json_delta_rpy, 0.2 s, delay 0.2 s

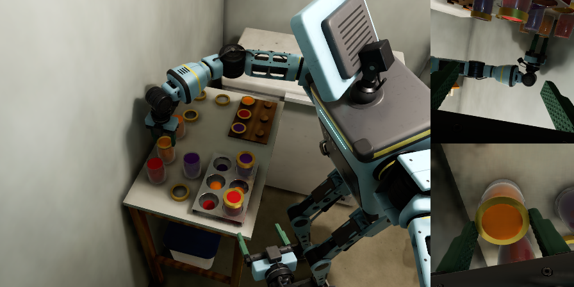R 647 -285 106, 1 -2 -100, -87 50 -2, 63. L 439 206 195, 2 -98 -20, 100 2 0, 100. Base. Camera 666 602 1054, -16 -65 -74, -97 23 1

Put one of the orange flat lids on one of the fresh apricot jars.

{"right": {"position": {"x": -0.1, "y": -0.4, "z": 0.8}, "rotation": {"roll": 0.0, "pitch": 0.0, "yaw": -0.3}, "grip": 0.78}}
